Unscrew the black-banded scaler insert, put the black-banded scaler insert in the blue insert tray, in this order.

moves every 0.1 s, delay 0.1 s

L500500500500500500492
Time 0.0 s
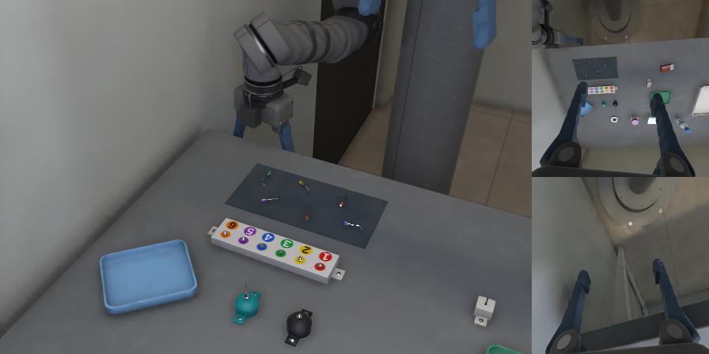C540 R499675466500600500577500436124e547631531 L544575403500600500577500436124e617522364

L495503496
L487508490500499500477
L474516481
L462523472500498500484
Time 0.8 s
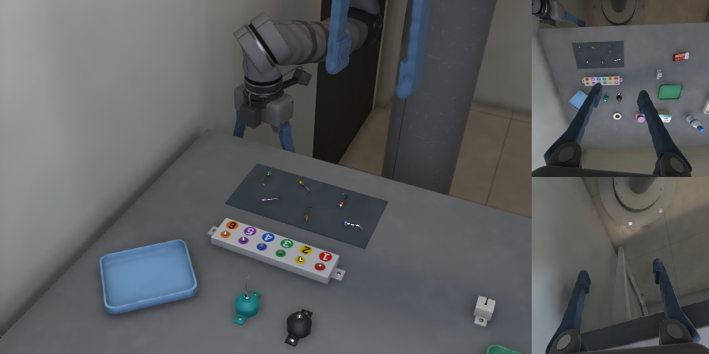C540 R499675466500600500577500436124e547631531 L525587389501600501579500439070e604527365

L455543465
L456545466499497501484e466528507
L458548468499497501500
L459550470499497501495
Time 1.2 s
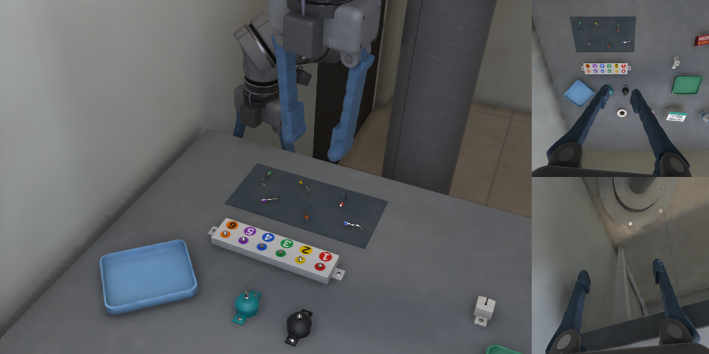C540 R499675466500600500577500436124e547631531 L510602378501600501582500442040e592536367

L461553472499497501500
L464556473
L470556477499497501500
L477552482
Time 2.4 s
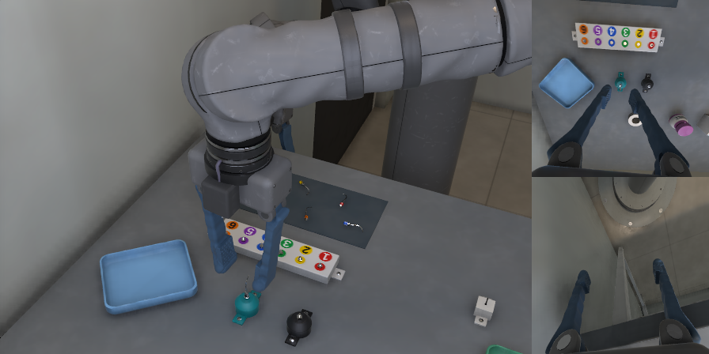C540 R499675466500600500577500436124e547631531 L493634366500600500584500446036e574554376

L500507501500500501484
L501514501
L501520501
L501522501e499516504
L500521501
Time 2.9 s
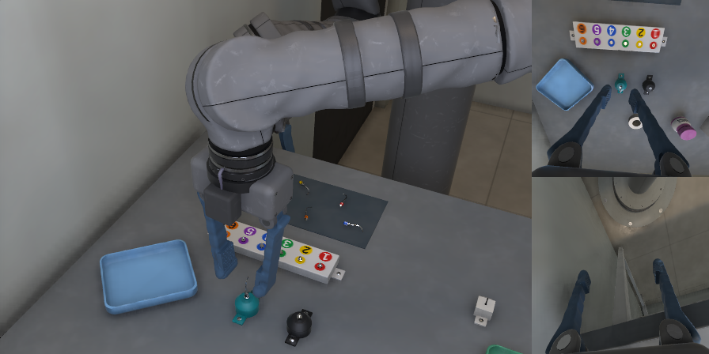C540 R499675466500600500577500436124e547631531 L493638366500600500584500446023e575557377

L500518501
L500514500
L500510500
L500506500
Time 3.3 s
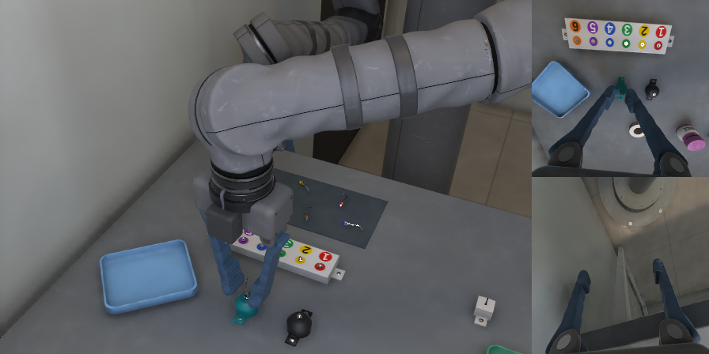C540 R499675466500600500577500436124e547631531 L493644366500600500584500446020e574561378

L500503500
hold
L500501500500500500480
hold
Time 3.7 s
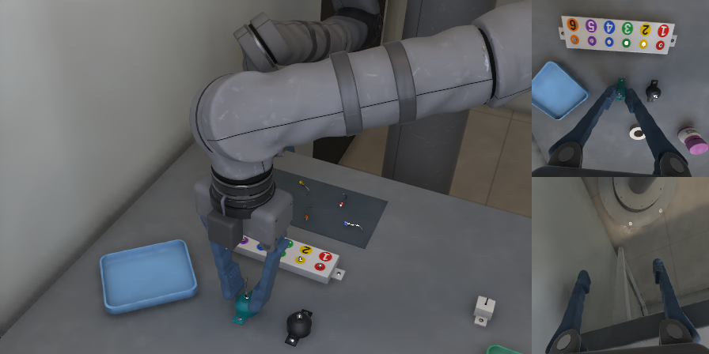C540 R499675466500600500577500436124e547631531 L493645366500600500584500446020e574561378

hold
hold
hold
L500500500500500500500
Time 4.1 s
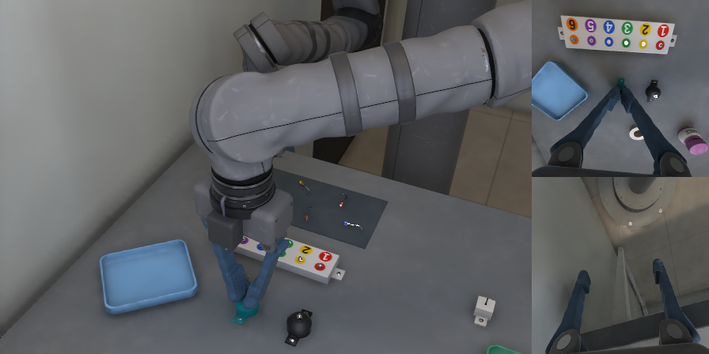C540 R499675466500600500577500436124e547631531 L493645366500600500584500446004e574561378

hold
hold
L500500500500477500500
L500500500500454500500
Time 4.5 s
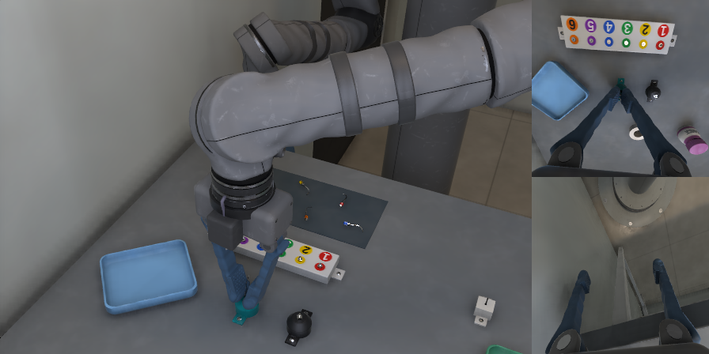C540 R499675466500600500577500436124e547631531 L493645366500600500587500450004e574561378

L500500500500435500500
L500500500500429500500e502512502
L500500500500428500500e502513502
L500500500500428500500e502513503
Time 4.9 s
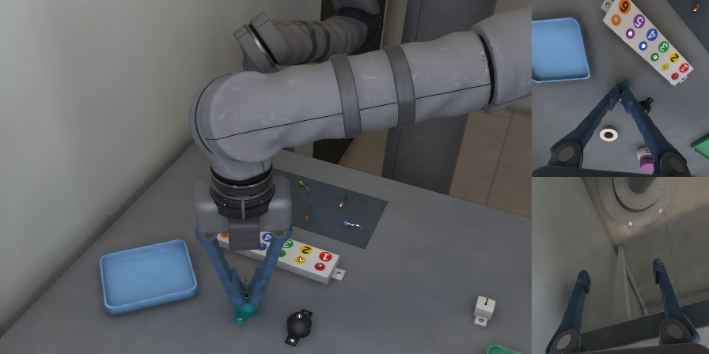C540 R499675466500600500577500436124e547631531 L494645366500600500597500525004e575564379

L499500500500428500500e502512503
L499500500500427500500e502512503
L499500500500427500500e502512503
L499500500500427500500e502512503
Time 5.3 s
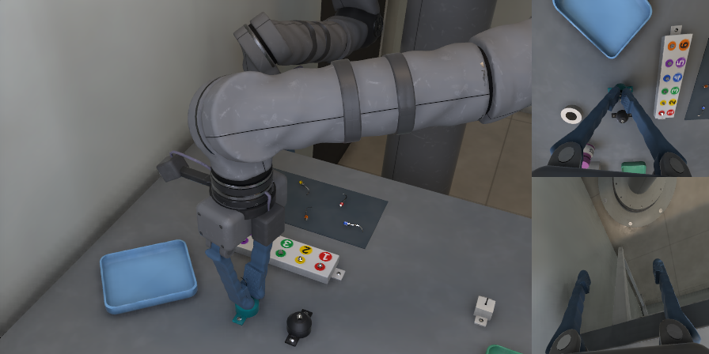C540 R499675466500600500577500436124e547631531 L494645366500600500547499588004e575568380

L499500500499428500500e501508502
L499500500499428500500e501505502
L499500500499428500500e500501500
L499500500500427500500e500502501
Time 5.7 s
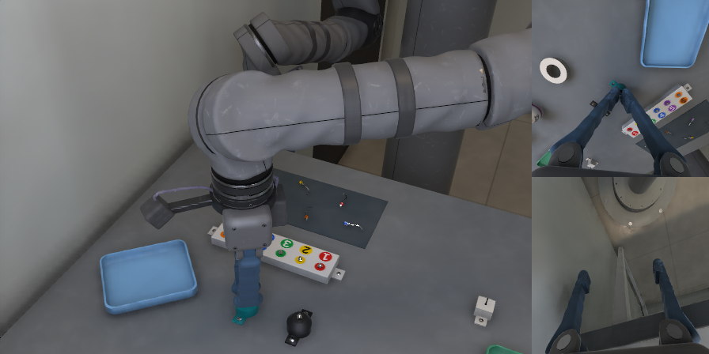C540 R499675466500600500577500436124e547631531 L494645366500600500466500594004e575570380

L499500499500427500500e500500500
L499499499500427500500
L499499499499428500500e500498499
L499499499499428500500e500499500
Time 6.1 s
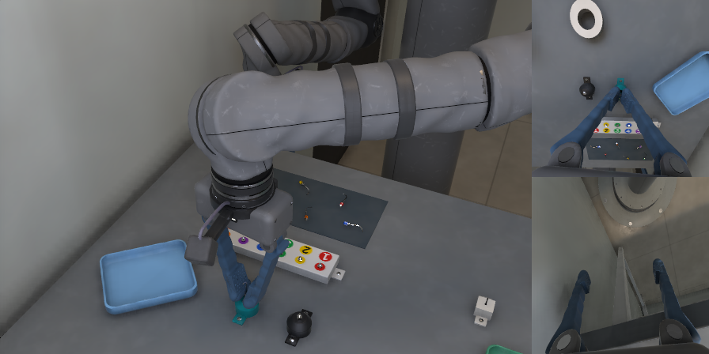C540 R499675466500600500577500436124e547631531 L494645367500600500407500537004e575571381

L499499499499428500500e500497499
L499498499500428500500e500498499
L500498499500428500500e500498499
L500497499500427500500e500498499
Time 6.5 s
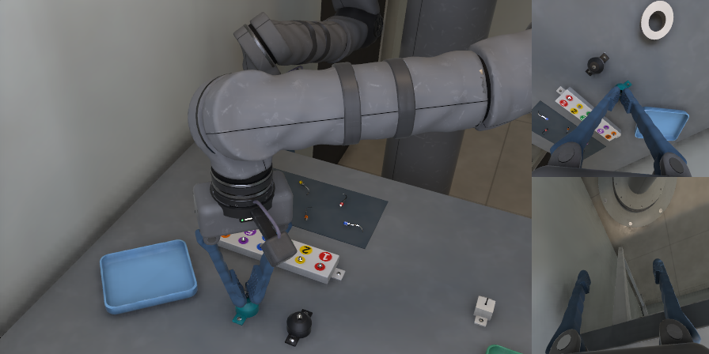C540 R499675466500600500577500436124e547631531 L493645367500600500410500457004e575571380

L500497499500427500500e500499500
L500497499500427500500e500498499
L500497499500428500500
L500497499500432500500
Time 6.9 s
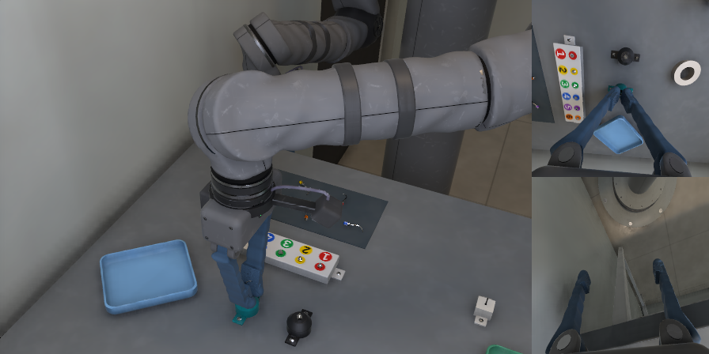C540 R499675466500600500577500436124e547631531 L493645366500600500472500404004e575571380

L500497500500451500500
L500497500500473500500
hold
L500497500500497500500
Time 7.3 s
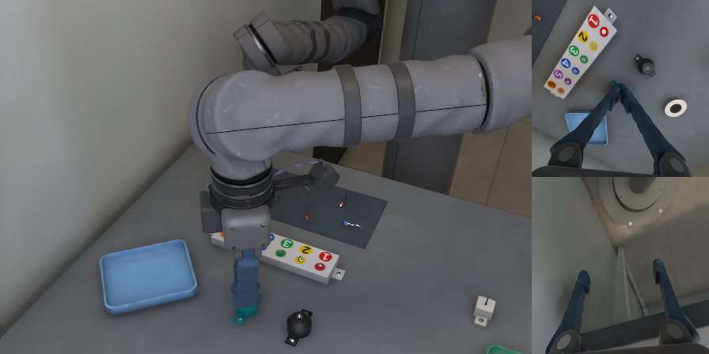C540 R499675466500600500577500436124e547631531 L493645366500600500514500401004e575572381

hold
hold
hold
L500499500500500500510
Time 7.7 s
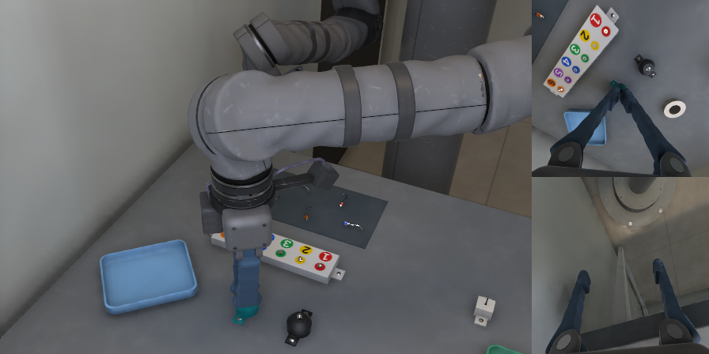C540 R499675466500600500577500436124e547631531 L493645366500600500515500401004e575572381

L500499500500504500508
L500500500500523500500
L500500500500546500500
L501500500500562500500
